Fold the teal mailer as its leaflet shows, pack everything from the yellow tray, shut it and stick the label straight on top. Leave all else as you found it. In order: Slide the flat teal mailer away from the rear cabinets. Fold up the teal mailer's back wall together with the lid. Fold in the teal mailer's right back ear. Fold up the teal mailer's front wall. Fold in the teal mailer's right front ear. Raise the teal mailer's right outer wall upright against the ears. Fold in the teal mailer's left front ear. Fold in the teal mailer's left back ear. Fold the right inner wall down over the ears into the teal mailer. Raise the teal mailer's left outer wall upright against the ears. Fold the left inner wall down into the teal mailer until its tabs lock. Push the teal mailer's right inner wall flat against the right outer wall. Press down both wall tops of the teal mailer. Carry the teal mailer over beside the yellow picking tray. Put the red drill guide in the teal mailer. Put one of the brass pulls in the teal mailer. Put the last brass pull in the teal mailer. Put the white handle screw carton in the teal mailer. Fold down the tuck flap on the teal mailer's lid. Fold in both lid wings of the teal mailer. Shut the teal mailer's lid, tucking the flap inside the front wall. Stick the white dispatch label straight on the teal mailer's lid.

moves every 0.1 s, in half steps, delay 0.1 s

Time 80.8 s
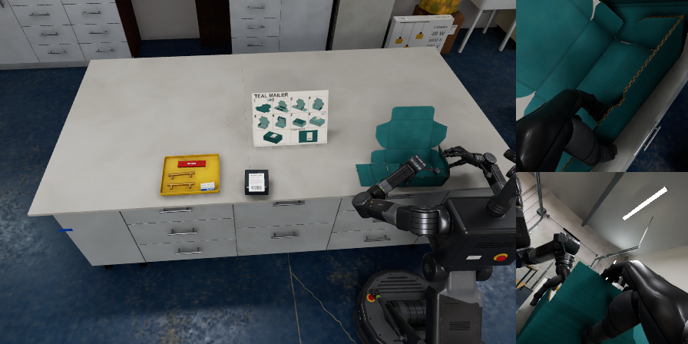C549 R738833557409541501459409501088t515494625i523598625m506598625r490540566l479539560e797842485 L692857543496599486469485406047t515486625i523424625m506424625r490459564l478461559e623834490

R498496499t500507501i500497500m500496500r500500499l500500499
R498488499501500503500i500496501m500495501r500500497l500500497
R502484501501500509500t500508502
R504490499501500517500t500508501i500497500r500500497
R503504499i500498500m500498500r500500498l500501498
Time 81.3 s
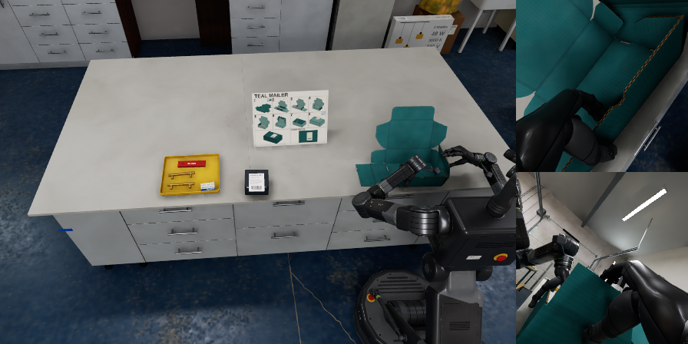C549 R738832557408539501461408500082t515497625i523594626m506593626r490540564l478539557e797842485 L692857543496599486469485406047t515486625i523424625m506424625r490459564l478461559e623834490

R496518499498500499500t500507501i500498500m500498500r500501498
R487520500499500483500t500507500i500498500m500497499r500501499
R481520500499500468500t501507500i500497500m500496499l501500500
R479518500500500466500t501506500i500497500e526482504
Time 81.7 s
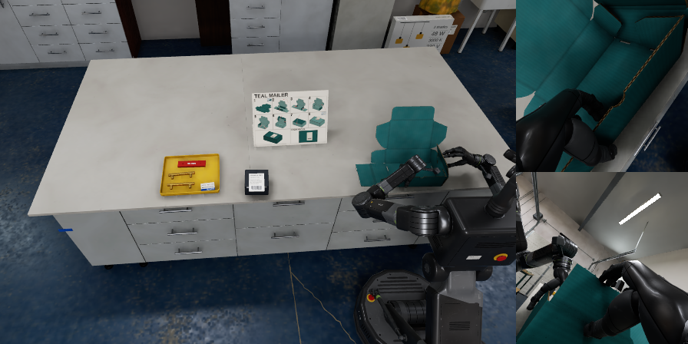C549 R738833557407538501462407501074t515504626i523592626m506594626r490541561l478540555e796842485 L692857543496599486469485406047t515486625i523424625m506424625r490459564l478461559e623834490

R485516502499502470500t501506500i500495500m500491500
R489516501499502477500t500506500i500493501
R493518502497500482500t501507500m500488500
R494518500498500487500t501507500i499491501
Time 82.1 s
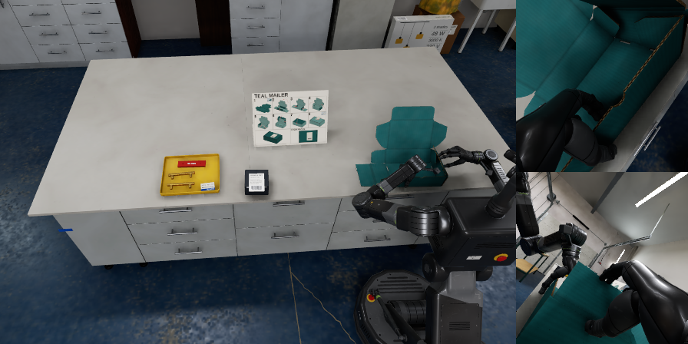C549 R736835557416555502445416501073t515508625i524595625m506598625r490541561l479540556e801839485 L692857543496599486469485406047t515485625i523424625m506424625r490459564l478461559e623834490

R496518501497500489500t501508501i499490501m500486500r500500499l500500499
R497518501499500491500t501509501
R497520501499500491500t501510500i499489501m500485499
R497522501498500493500t501511500i499488501m500484499
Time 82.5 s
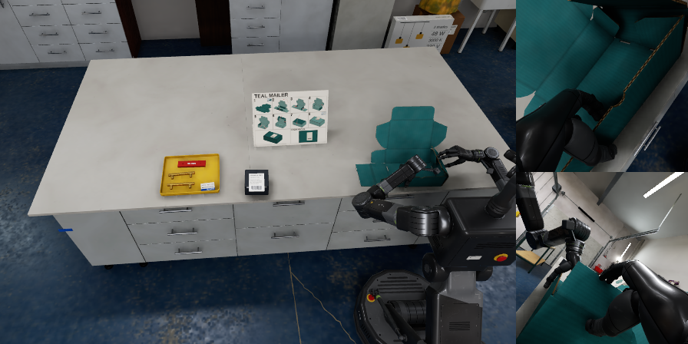C549 R737836557421561502439421501072t515510626i524595626m506598625r490541561l479540555e803837486 L692857543496599486469485406047t515485625i523423625m506423625r490459564l478461559e623834490

R496522501498500493500t501512499i499487501m500483499r499500499
R497520501t501513500i499486501l500500499
R497520501t501514499m500482499
R497520501t501515499i499485501m500481499r500501499
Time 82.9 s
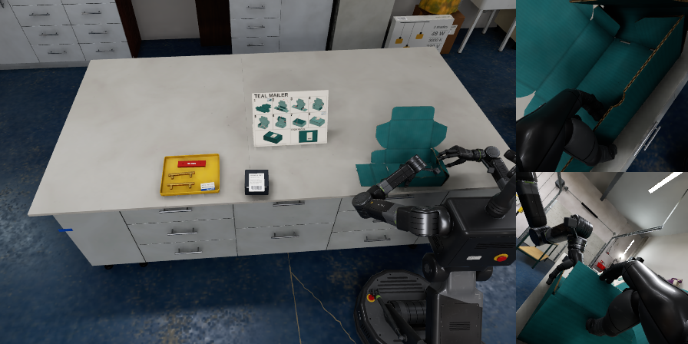C549 R737836557423564502436423500072t515511626i524595626m506599625r490541560l479540554e804836486 L692857543496599486469485406047t515485625i523423625m506423625r490459564l478461559e623834490

Rt501517499
hold
Rt501519499i499483501m499479499r500500499l500501499
hold
R496516501t502521498i499482500m500478498
R504506501498500508500t502523498i499481501
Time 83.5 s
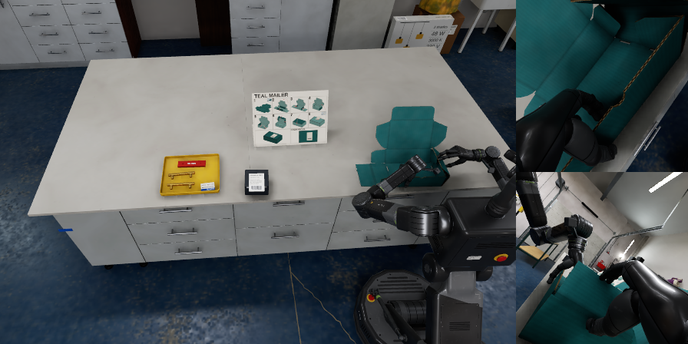C549 R738836557424564502436424500071t515511625i524595626m506599625r490542559l478541553e804836486 L692857543496599486469485406047t515485625i523423625m506423625r490459564l478461559e623834490

R512498502498500514500
R513510500498500514500t502526497i499481500m499477498r500501499
R506526500
R494532500t502530496i499482500m499478497l501500499
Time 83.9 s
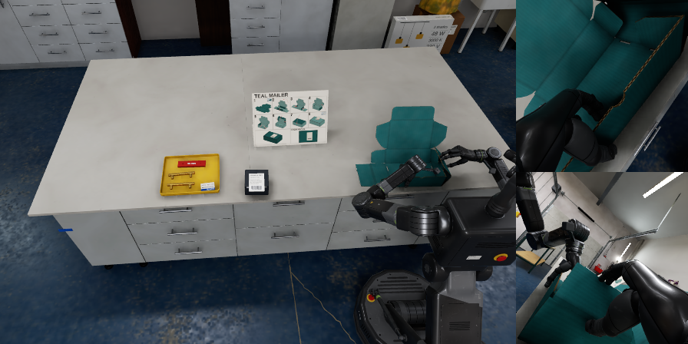C549 R740836557420560502440420501070t515509626i524592626m507596626r490542558l478541553e803837485 L692857543496599486469485406047t515485625i523424625m506424625r490459564l478461559e623834490

R482532505491504501500
R479532519460530506500t503531495i499479500m500476497r500500499
R487534534426560517500t503531495i498478500m499474497e518536436
R501540544408582528500t504531495i496477500
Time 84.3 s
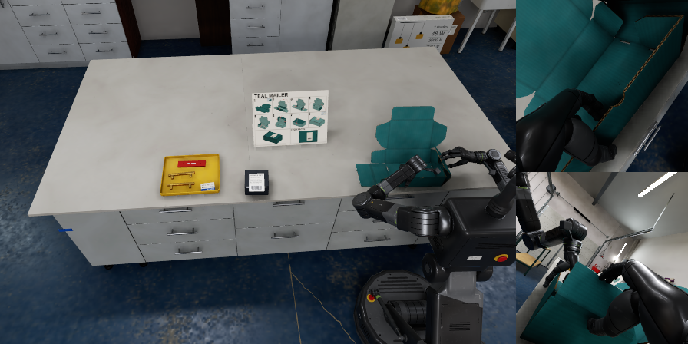C549 R740837558419558502442419510070t513512625i526595626m509600625r490542557l479541552e803839484 L692857543496599486469485406048t515485625i523423625m506423625r490459564l478461559e623834490

R512528543415586538500t503526489i498475494m498473494r500501499l500501499
R512516529441566528500t501513493i499486496m500488498
R506510514466540515500t500498500i500496499m500497501
R501506509480522504500t498471508i501513503m500512505r500497509l501497508
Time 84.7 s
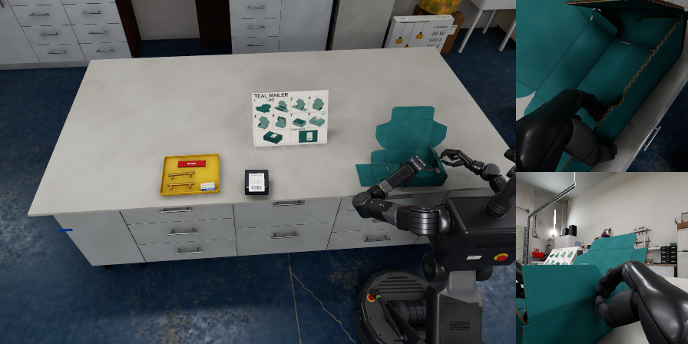C549 R741842566413547517479434572000t517549616i522563622m506562620r490543556l478542551e809845468 L692857543496599486469485406047t515486625i523424625m506424625r490459564l478461559e623834489

R498508506485514502500t498468508i502521504m500516504
R498504506491510501500i502520502
R497502503496504501500i501513500
Ri500503499r500500501l500500501
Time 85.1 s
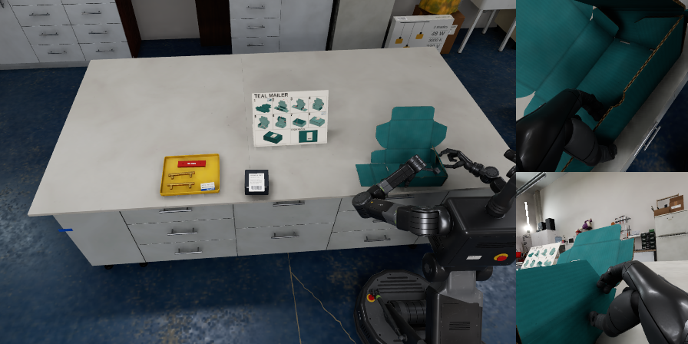C549 R742843567414547522489442581045t515519624i524581626m506576625r490540565l479539559e812843466 L692857543496599486469485406047t515485625i523424625m506424625r490459564l478461559e623834490

Ri499495500
Ri499493500 L497500501500500500500
Rm501502501
Ri500496500
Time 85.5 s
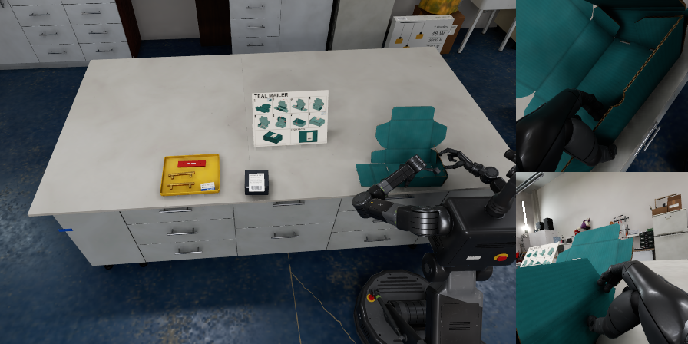C549 R742843567414547522490443581050t515515624i524582626m506578625r490540566l479539560e813843466 L692857543496599486469486406047t515485625i523424625m506424625r490459564l478461559e623834489

Ri500496500
Ri500496500m500499500
R499500497498502499500
R500502500494506500500 L499504496
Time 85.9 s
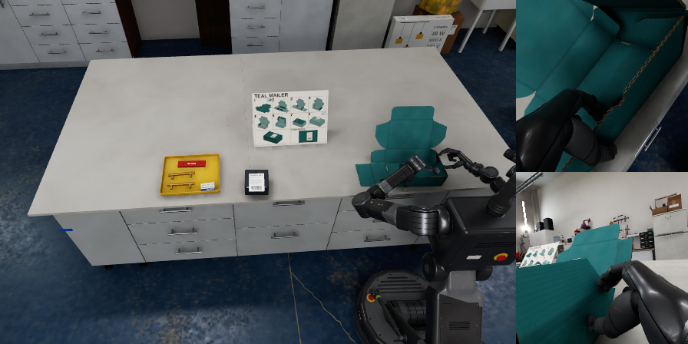C549 R742843568414547522490443581049t515515624i524579626m507579626r490540566l479539560e813843466 L692857543496599486469486406046t515485625i523426625m506423625r490459564l478461559e623834489

R499504502489508501500 L499506496497500501500
R499504504487510500500 L498508493496500501500
R499504504487512500500 L498510493495502503500
R499504504487512500500 L499514491495502503500
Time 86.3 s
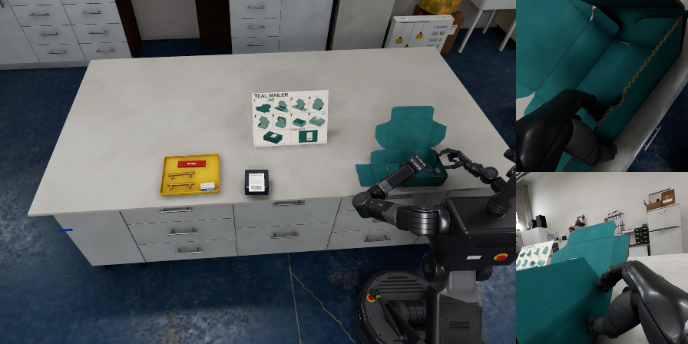C549 R742844568415547523494448585048t515515624i524578626m507578626r490540566l479539560e816840466 L692857543496599486470485406046t515485625i523425625m506423625r490459564l478461559e623834489

R501506504487512500500 L499516491
R501508504485512500500e539446523 L497518491493500502500
R501506504487512500500e536444524 L497522489492502504500
R496502501487508500500 L497524489491502503500
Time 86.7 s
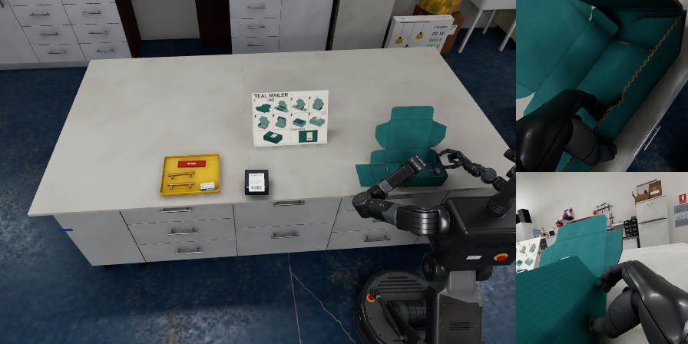C549 R742845569417549526502455589048t515515624i524577625m507578626r490540566l479539560e822832469 L692857543496599486469485406047t515485625i523424625m506423625r490459564l478461559e623834490

R497498503487510502500 L496526486
R500510515463518499500i500501500e449562488 L496526486491502503500
R505522531436528497500e440550517
R507528544420530496500i500502500e442522553
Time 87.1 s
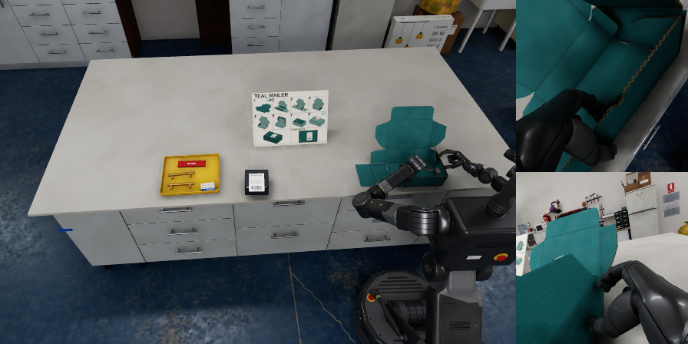C549 R742846570419552526509467594047t515515624i524576625m507578626r490540566l479539560e821835469 L692857543496599485469485406047t515485625i523424625m506423625r490459564l478461559e623834489

R501528557430516497500
R495524563448496498500
R490516558466482502500t502501500
R491508543479480502500
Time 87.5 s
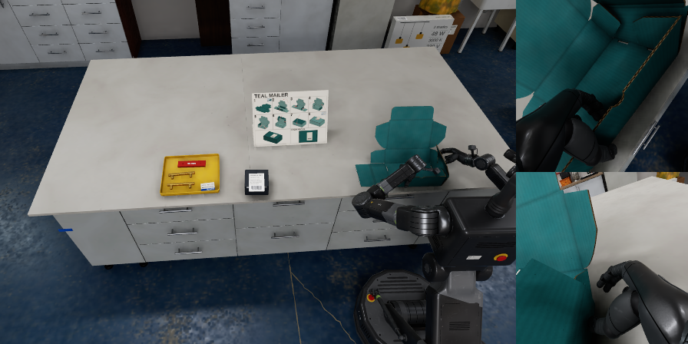C549 R743852579422562508519511598048t514515624i524578625m507578626r490540566l479539560e811835481 L692857543496599485469485406047t515485625i523423625m506423625r490459564l478461559e623834490

R493500523491486501500
Rt503501500
R497498501500500500500t504502500
hold
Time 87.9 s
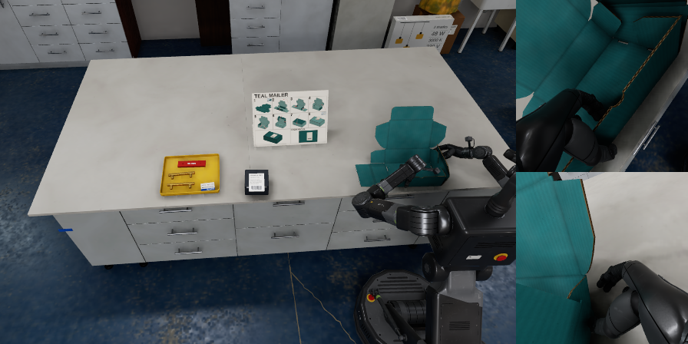C549 R743854584421561494508521598049t513514624i524578625m507578626r490540566l479539560e806831490 L692857543496599485469485406047t515485625i523424625m506423625r490459564l478461559e623834490

hold
R486498506501474498500t504500501i500501500m500502500
R475498513501446498500
R468496515504432499500t504499500
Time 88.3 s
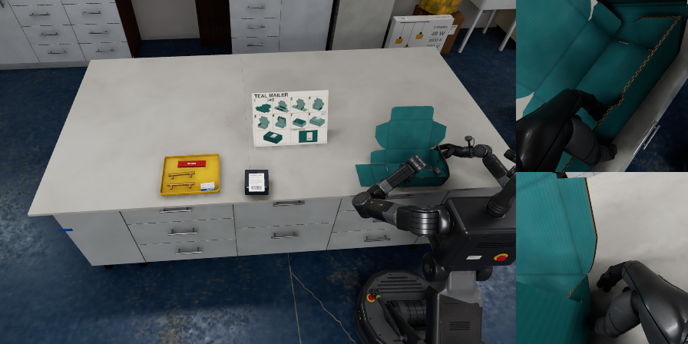C549 R742854585422561486498520598049t514515625i524579625m507579626r490540566l479539560e805830491 L692857543496599485469485406047t515485625i523423625m506423625r490459564l478461559e623834490

R473490498515444500500i500501500
R481484479527464500500
R492480464529484501500t505501500
R497478455522496503500
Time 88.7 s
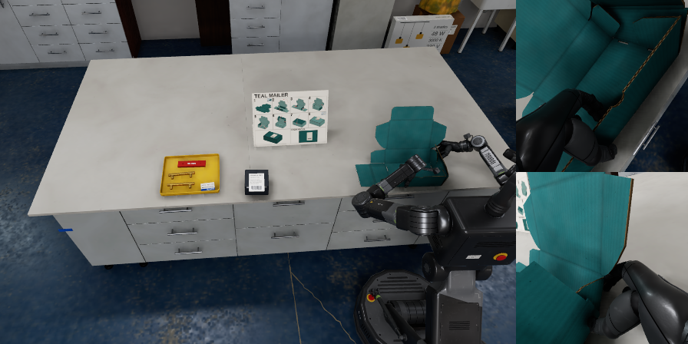C549 R738852583431565468466509594051t515514624i523580625m507580626r490540566l479539560e796825501 L692857543496599485469484406046t515485625i523424625m506424625r490459564l478461559e623834490

R497480455510506503500t504500500
R494482460499512504500 L496526486
R493488481493516502500t503499500i500498500
R497494501493518502500
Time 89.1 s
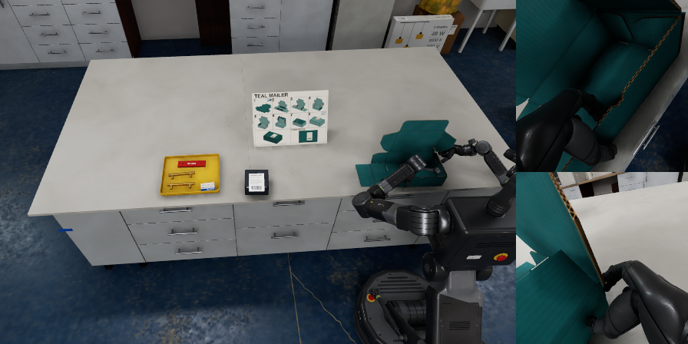C549 R738849576428565475470504595051t515515624i523581625m507580626r490540566l479539560e803830493 L692857543496599485469484406046t515485625i523424625m506424625r490459564l478461559e623834490

R506498506492540504500i500497500
R515500498494564505500i500499500
R520498475496576505500t505504501
R515496444501572503500t505506501i500501500
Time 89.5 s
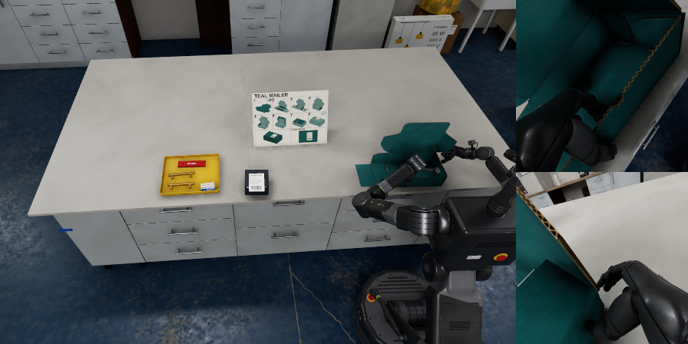C549 R740849577423563494499508600055t514509624i523579625m507580626r490540566l479539560e808832487 L692857543496599485469484406046t515485625i523424625m506424625r490459564l478461559e623834490

R508492421510556501500
R501488408525534501500t505499500
R496482411543510503500
R493480422564490503500t504493501
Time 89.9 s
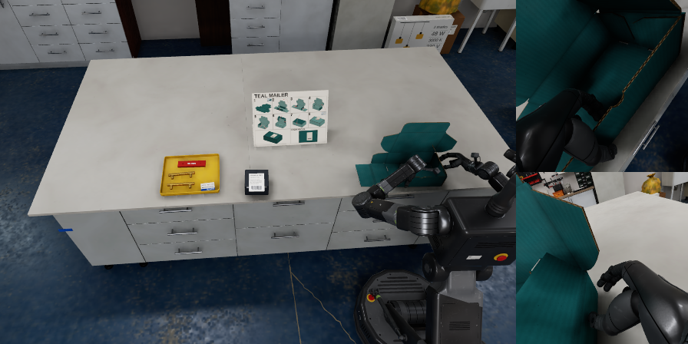C549 R743847564425561525530498595044t516521624i523580625m507580626r490540566l479539560e815839469 L692857543496599485469484406046t515485625i523424625m506424625r490459564l478461559e623834489

R487480441576470505500t504490501
R482480465577456503500t503489501
R482480484573448502500t504488501
R483480493570442499500t505488501e553400577
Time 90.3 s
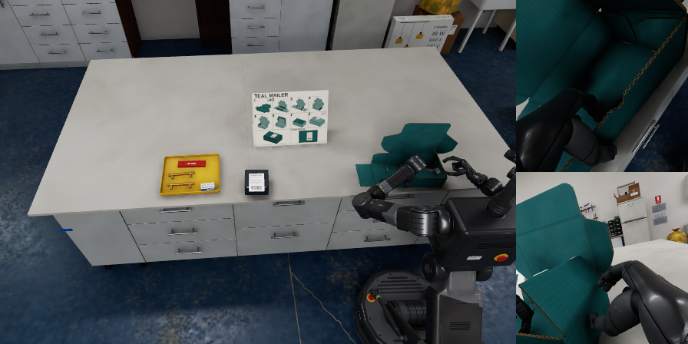C549 R741843555418545535511453587046t513519624i523580625m507580626r490540566l479539560e823839454 L692857542496599485469484406046t515486625i522426625m506425624r490459564l478461559e622834489

R480482492567432487500t507488500e526416590
R473484485567422475500t507491500e497436596
R472488476571418461500e481448595
R475490473573420456500t505499500
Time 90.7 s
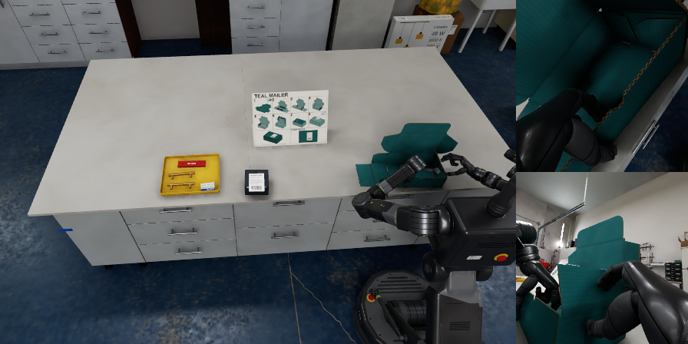C549 R738839553411543515470420553058t517507624i523580625m507580626r490540566l479539560e829822471 L692857542496599485469484406045t515486625i522427624m506425624r490459564l478461559e622834489

R485496481553444466500t499507500i500497500m500496499
R494498492524474482500t497520498i500491499m499491498r500500498l500500498
Rt498531495i499486498m499486497r500500497
Rt499523496l501500497
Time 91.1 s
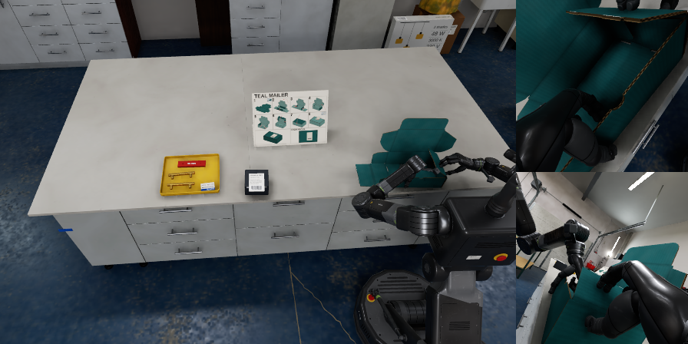C549 R736839549418557502444419514043t517516624i523574625m506575624r490540565l479539559e825815483 L692857542496599485469484406045t515486625i522427624m506425624r490459564l478461559e623834489

R496498501t499515497i500493499m500492499r500500497l501501497
R496498507485514508500t500507499i500499501m500499501l501500498
R503502516452544519500t499490503i501513504m501515504r500500501l500500501
R513506525426572529500t499473502i501533502m501530504l500500503
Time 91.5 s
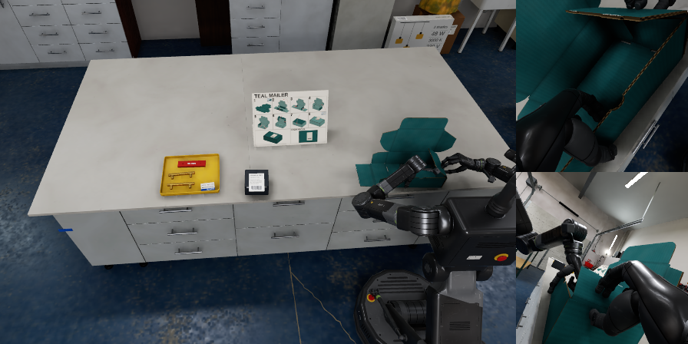C549 R737839550417556504446419522028t517524623i523567625m506567623r490540562l479539556e826815482 L692857542496599485469484406045t515486625i522427624m506425624r490459564l478461559e622834489

R518512524416586533500t499468500i501536499m500534501
R520518523418588529500t500471497i500524497m500530498r500500502l500500502
R518522516414582515500t500478494i500510497m499522496r500500502
R514524515410570505500t501485494m500507498l500500501
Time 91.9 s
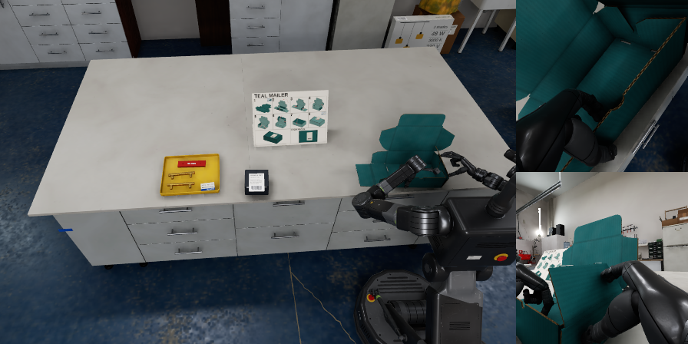C549 R740841555414546524491441580096t514490624i524604625m506606625r490540564l479539559e831821468 L692857542496599485469484406045t515486625i522427624m506425624r490459564l478461559e623834489

R511524518404556499500m500498500
R508528521398546499500t504496498r500500501
R506524521416528499500t502501500m500497501
R500516521450512499500t503504503
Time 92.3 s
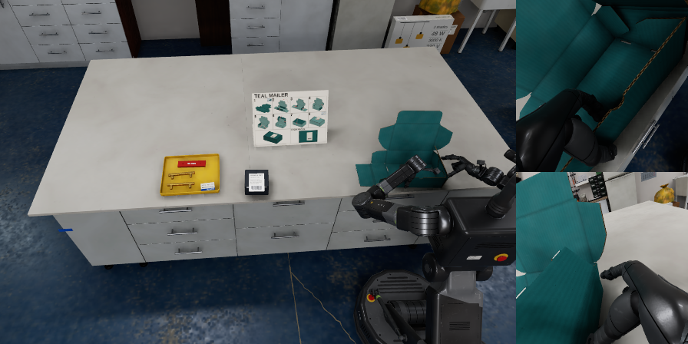C549 R743846559422560519524500597096t513477618i524601626m506608625r490540566l479539559e830822468 L692857542496599485469484406045t515486625i522427624m506425624r490459564l478461559e623834489

R500512525475500500500t505506504
R498508527483496501500t505507504
R498508527487496502500t505508503
R497506524489496501500t504507503
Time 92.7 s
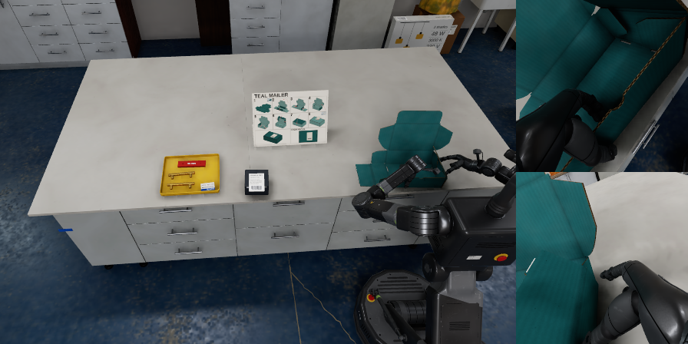C549 R744849563422562508524518595096t515482621i524601626m506607625r490540566l479539559e828819476 L692857542496599485469484406045t515486625i522427624m506425624r490459564l478461559e623834489

R498508527491496501500t504507502
R497506530493496502500t503506502
R496508532496496501500
R496506534497494501500
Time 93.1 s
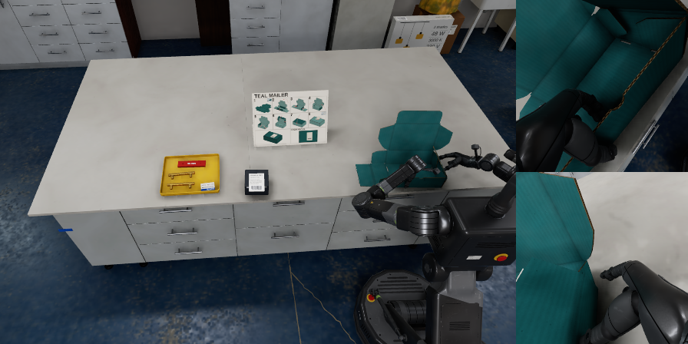C549 R743850568421561502520524595096t516488623i524601626m506607625r490540566l479539559e825819481 L692857542496599485469484406045t515486625i522427624m506425624r490459564l478461559e623834489

R496506534499492502500t502503501
R492504531499488502500
R489504528499482502500t501502500e478494529
R486502525499474502500t501501500
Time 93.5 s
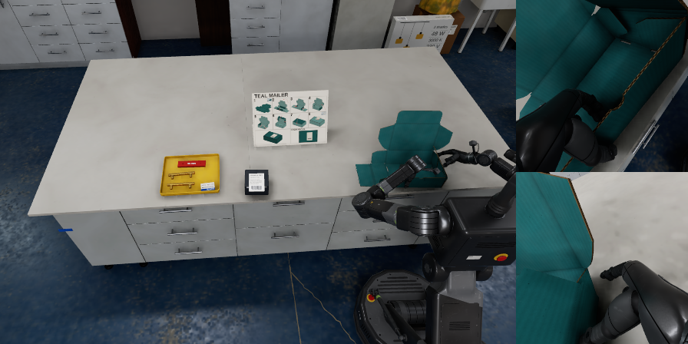C549 R743851574420560495512525596096t516489623i524601626m506607625r490540566l479539559e821819485 L692857542496599485469484406045t515486625i522427624m506425624r490459564l478461559e623834489

R481502519499466502500t501501500
R474500511501458503500
R476494495508464502500t501501500
R486488479515480500500t501501499
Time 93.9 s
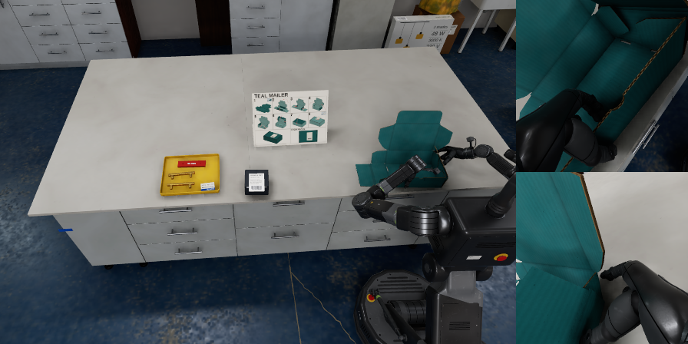C549 R739851576422558476488524596096t515489623i524601626m506607625r490540566l479539559e814819492 L692857542496599485469484406045t515486625i522427624m506425624r490459564l478461559e623834489

R494484465519494500500
R499482458519500500500t503501500
R499482458515502500500t503502501i500505498
R498486460509502499500t505502501
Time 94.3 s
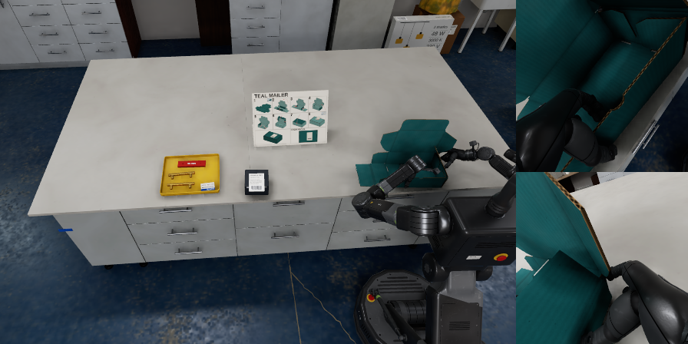C549 R738849570424561479483513598096t516491622i523602625m506607625r490540566l479539559e817820489 L692857542496599485469484406045t515486625i522427624m506425624r490459564l478461559e623834489

R496492472504502499500t503501500i501505498
R494494486
Rt502500500
hold
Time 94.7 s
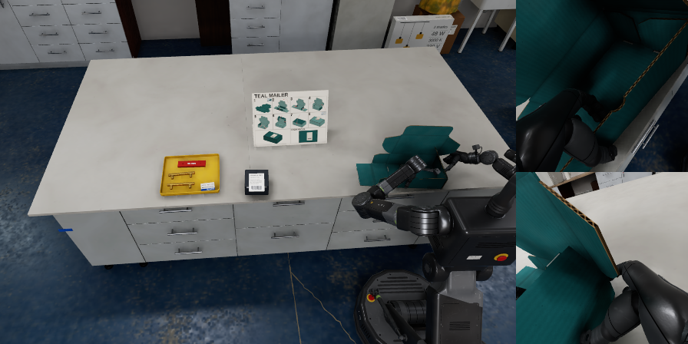C549 R739847565424562482485510598096t517492623i522607624m506607625r490540566l479539559e822819484 L692857542496599485468484406045t514487624i523428624m506426624r490459564l478461559e622834489

Ri503500500
Ri504500500
hold
Ri504499500
hold
Ri503498500
hold
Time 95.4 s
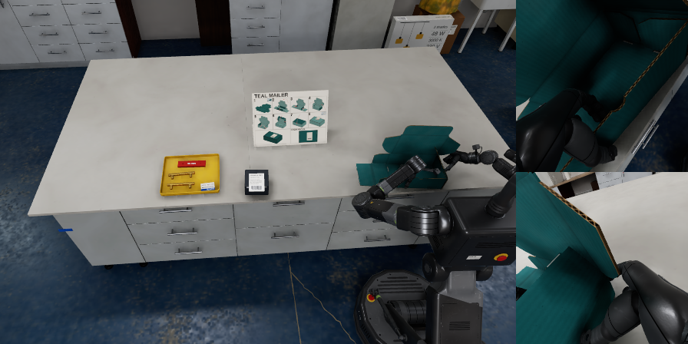C549 R739847565424562482485510598096t517492623i524607624m506607625r490540566l479539559e822819484 L692857542496599485468484406045t514487624i523428624m506426624r490459564l478461559e622834489

Ri502498500
hold
Ri502498500
hold
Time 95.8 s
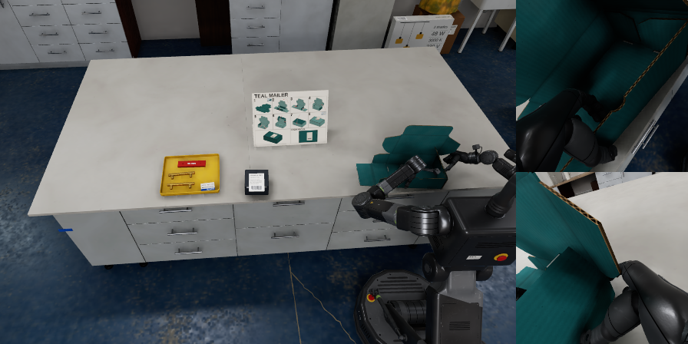C549 R739847565424562482485510598096t517492623i524606624m506607625r490540566l479539559e822819484 L692857542496599485468484406045t514487624i523428624m506426624r490459564l478461559e622834489

hold
Ri502498500
hold
Rt502501500
hold
Ri502500499
hold
hold
Ri502501499
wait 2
Ri501502499
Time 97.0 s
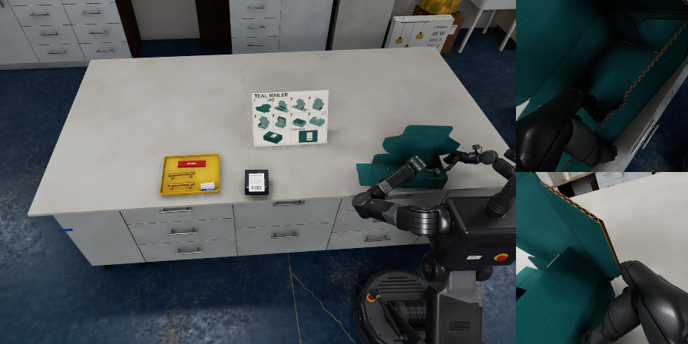C549 R739847565424562482485510598096t517492623i523607624m506607625r490540566l479539559e822819484 L692857542496599485468484406045t514487624i523428624m506426624r490459564l478461559e622834489

hold
hold
hold
Ri502502498
hold
hold
hold
hold
Rt502500500i503502498
hold
hold
hold
hold
Ri501502498
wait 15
Ri501502498
hold
hold
Rt502500501
Ri501502499
hold
hold
hold
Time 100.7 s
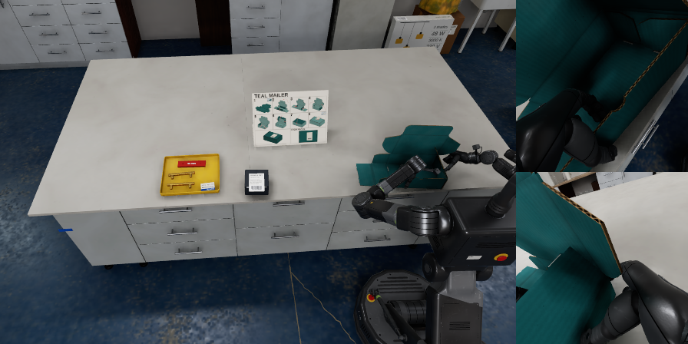C549 R739847565424562481484510598096t516493624i524608623m506607625r490540566l479539559e822819484 L692857542496599485468484406045t514487624i523428624m506426624r490459564l478461559e622834489

hold
Rt502499499
Ri501501499
Ri501501499
Rt502500500i501501499
hold
hold
hold
hold
Ri502501499
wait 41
Ri502502498
hold
hold
hold
hold
hold
R505500497500520500500i502501499
